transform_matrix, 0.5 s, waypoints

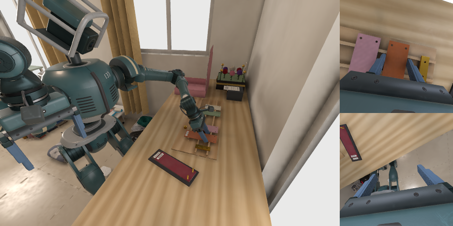R 321 -241 304, 0 0 -100, 0 -100 0, 110. L 503 297 29, 49 13 -86, 26 -97 0, 58. Base. Camera 699 -300 563, -49 68 -54, 82 57 -3
right matrix: 1.000 0.000 0.000 0.321 0.000 -1.000 0.000 -0.241 0.000 0.000 -1.000 0.304; gripper: 0.110
left matrix: 0.834 0.260 0.487 0.503 0.223 -0.966 0.133 0.297 0.505 -0.003 -0.863 0.029; gripper: 0.058
base: 0.000 0.000 0.000

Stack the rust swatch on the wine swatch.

left matrix: 0.838 0.244 0.489 0.502 0.209 -0.970 0.125 0.286 0.505 -0.003 -0.863 0.055; gripper: 0.050
